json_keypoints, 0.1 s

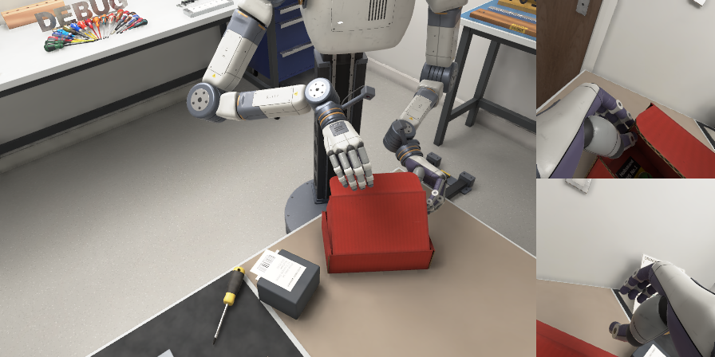R 525 -72 251, 53 26 -81, 84 -3 55, 44, tips 15 17 124, 21 76 126, 4 76 125, -13 77 121, -28 79 109. L 497 93 116, 81 -42 -41, -51 -85 -15, 1, tips 15 -35 124, 21 -53 125, 4 -50 125, -12 -57 121, -27 -49 110. Base. Camera 1159 -273 864, -74 -1 -68, 6 100 -7
{"right": {"points": [460.6, -103.0, 347.4, 497.9, -71.1, 233.3, 551.5, -73.2, 268.2], "thumb": [14.8, 17.3, 124.5], "index": [21.2, 76.3, 125.7], "middle": [3.9, 76.4, 125.1], "ring": [-12.7, 77.2, 121.3], "little": [-27.8, 78.8, 109.3]}, "left": {"points": [399.3, 143.2, 164.2, 491.3, 83.9, 113.9, 502.2, 102.1, 117.1], "thumb": [15.0, -34.9, 124.2], "index": [21.1, -52.7, 125.2], "middle": [4.5, -49.8, 124.8], "ring": [-12.5, -57.3, 121.5], "little": [-27.3, -49.3, 109.7]}, "base": [0.0, 0.0, 0.000]}

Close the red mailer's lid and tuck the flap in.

{"right": {"points": [430.0, -51.9, 332.6, 465.3, -28.1, 215.9, 518.8, -24.2, 250.4], "thumb": [14.6, 17.5, 124.5], "index": [21.3, 76.2, 125.7], "middle": [3.9, 76.3, 125.1], "ring": [-12.7, 77.0, 121.3], "little": [-27.8, 78.6, 109.3]}, "left": {"points": [400.1, 142.7, 162.0, 491.5, 83.3, 110.9, 502.0, 100.4, 113.9], "thumb": [13.6, -40.4, 122.5], "index": [20.5, -48.4, 123.6], "middle": [4.5, -49.5, 124.6], "little": [-27.3, -49.2, 109.7]}, "base": [0.0, -0.1, 0.000]}
